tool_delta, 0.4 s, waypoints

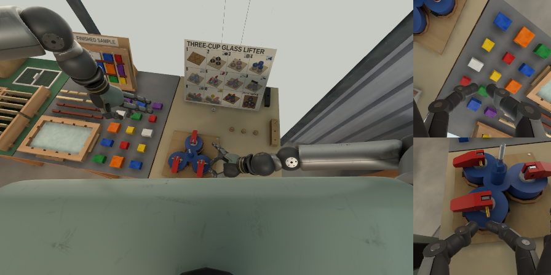R 24 662 172, -69 71 15, 20 -1 98, 10, tips 0 -15 145, 23 97 134, 0 13 146, -23 97 134. L -315 500 327, 0 100 0, -95 0 -31, 10, tips 0 15 145, 23 -102 129, 0 -13 146, -23 -102 129. Base. Camera 722, 0 91 43, 100 0 0

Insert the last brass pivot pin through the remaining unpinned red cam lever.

R507497507500500500501t500500500i500505496m500500500r500506495 L499500500500500500501t500500499i500499500m500500500r500500500 B500500500
